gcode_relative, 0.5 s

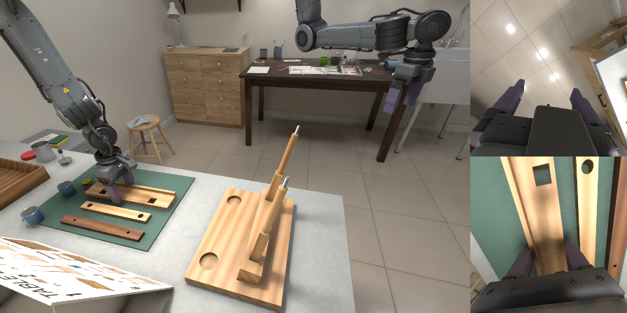R 117 -472 26, 0 0 -100, 71 -71 0, 59. L 443 338 239, 0 0 -100, 0 -100 0, 94. Base. Camera 776 -413 513, -73 39 -56, 49 87 -4

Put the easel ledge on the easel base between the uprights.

T1 G91 G1 X46.5 Y36.6 Z59.7 A-0.1 B1.8 C10.0 S50.7
